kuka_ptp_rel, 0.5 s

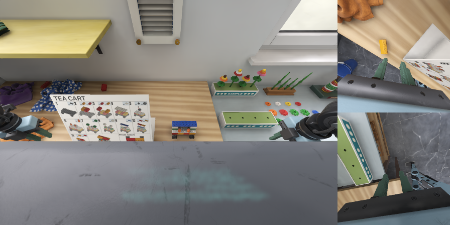R joints 108 100 -110 133 -101 79 -56, 262 -438 172, 0 1 -100, -100 -1 0, 30. L joints 68 97 -78 106 -92 67 31, 300 569 137, 0 0 -100, 37 -93 0, 35. Torso joints 493. Base. Head 0 57. Camera 115 0 624, 55 0 -84, 0 -100 0

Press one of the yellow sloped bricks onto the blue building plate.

R: PTP_REL {A1 -0.01, A2 0.08, A3 -0.02, A4 -0.02, A5 -0.01, A6 -0.04, A7 -0.09}
L: PTP_REL {A1 -6.21, A2 -6.22, A3 -5.28, A4 -13.39, A5 1.48, A6 -11.21, A7 8.23}
